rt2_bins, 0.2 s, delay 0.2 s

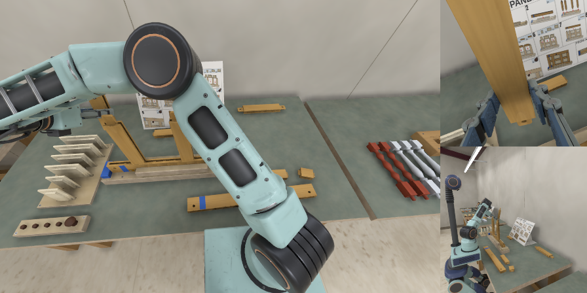R 459 497 267, 78 -12 -62, -14 -99 1, 47. Base. Camera -5 130 647, 61 -5 -79, -8 -100 0

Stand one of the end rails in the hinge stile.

0 99 129 114 128 113 137 188 128 128 128
